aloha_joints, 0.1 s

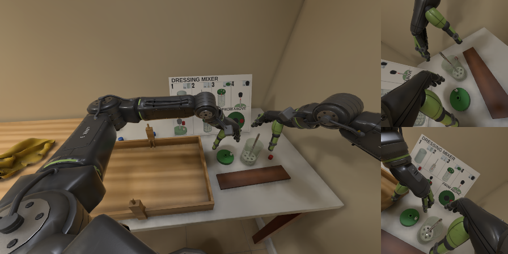R joints 89 32 -81 93 -101 58 -152, 548 -21 163, -3 16 -99, 79 61 8, 96, tips 15 -12 123, 21 103 125, 4 106 125, -13 107 121, -28 103 103. L joints 83 43 -82 107 69 -61 29, 507 93 103, 0 0 -100, -79 61 0, 96, tips 15 8 124, 21 -102 125, 4 -102 126, -12 -103 122, -28 -102 104. Torso joints 346. Base. Head 28 41. Camera 98 40 523, 67 35 -66, 47 -88 0
[1.446, 0.752, -1.427, 1.869, 1.200, -1.073, 0.512, 1.00, 0.015, 0.008, 0.124, 0.021, -0.102, 0.125, 0.004, -0.102, 0.126, -0.012, -0.103, 0.122, -0.028, -0.102, 0.104, 1.552, 0.560, -1.407, 1.624, -1.764, 1.010, -2.652, 1.00, 0.015, -0.012, 0.123, 0.021, 0.103, 0.125, 0.004, 0.106, 0.125, -0.013, 0.107, 0.121, -0.028, 0.103, 0.103, 0.346, 0.000, 0.000, 0.000, 0.489, 0.713]

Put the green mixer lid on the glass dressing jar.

[1.420, 0.721, -1.478, 1.891, 1.048, -1.089, 0.735, 0.99, 0.015, 0.008, 0.125, 0.021, -0.102, 0.125, 0.004, -0.102, 0.126, -0.012, -0.102, 0.122, -0.028, -0.102, 0.104, 1.482, 0.618, -1.368, 1.640, -1.735, 0.923, -2.592, 1.00, 0.015, -0.012, 0.123, 0.021, 0.106, 0.124, 0.004, 0.106, 0.125, -0.013, 0.107, 0.122, -0.028, 0.104, 0.103, 0.347, 0.000, 0.000, 0.000, 0.486, 0.712]
